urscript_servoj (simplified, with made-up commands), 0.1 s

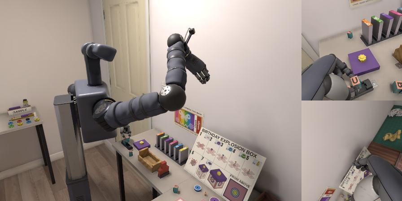R joints 123 47 -77 101 -93 97 -50, 538 -178 668, 41 61 -68, 54 -76 -36, 96, tips 15 -12 123, 21 106 124, 4 106 125, -13 107 122, -28 104 102. L joints -66 62 9 125 0 -17 88, 263 320 83, 6 -44 -90, -97 -23 5, 8, tips 15 -31 124, 16 -63 125, 6 -45 63, -10 -43 56, -22 -42 51. Torso joints 829. Camera -42 -1082 919, 32 88 -35, 94 -35 -2
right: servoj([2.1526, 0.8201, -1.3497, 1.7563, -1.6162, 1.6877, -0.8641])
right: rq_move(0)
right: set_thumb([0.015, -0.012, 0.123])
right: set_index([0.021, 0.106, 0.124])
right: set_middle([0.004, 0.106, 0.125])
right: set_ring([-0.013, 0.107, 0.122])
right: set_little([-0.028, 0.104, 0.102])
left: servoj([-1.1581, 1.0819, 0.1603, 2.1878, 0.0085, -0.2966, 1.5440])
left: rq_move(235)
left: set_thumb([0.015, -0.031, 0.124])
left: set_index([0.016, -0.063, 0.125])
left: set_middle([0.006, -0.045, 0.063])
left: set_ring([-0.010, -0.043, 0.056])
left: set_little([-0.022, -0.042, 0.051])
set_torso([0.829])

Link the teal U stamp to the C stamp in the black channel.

right: servoj([2.1529, 0.8209, -1.3495, 1.7575, -1.6159, 1.6882, -0.8635])
left: servoj([-1.1544, 1.0728, 0.1537, 2.1780, 0.0051, -0.2905, 1.5408])
left: rq_move(255)
left: set_thumb([0.017, -0.047, 0.119])
left: set_index([0.018, -0.046, 0.119])
left: set_middle([0.006, -0.044, 0.063])
left: set_ring([-0.011, -0.042, 0.056])
